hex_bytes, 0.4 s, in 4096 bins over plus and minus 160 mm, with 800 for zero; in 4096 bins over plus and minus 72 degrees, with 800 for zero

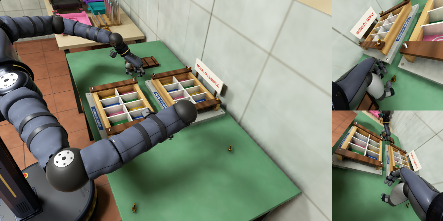R 69 628 561, 0 100 0, -2 0 100, 30, tips 15 24 125, 24 69 125, 6 69 125, -10 40 66, -22 39 60. L -106 770 1087, 1 100 0, -99 1 17, 14, tips 17 -27 107, 17 -67 108, 6 -43 74, -10 -40 66, -22 -39 59. Base. Camera 801, 6 68 73, 100 -9 0

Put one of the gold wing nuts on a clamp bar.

800800800800800800AF080080080080080080080080080080080080080080080080480E9728037FF7D0DC0800800800800800800800800800800800800800800800800800800
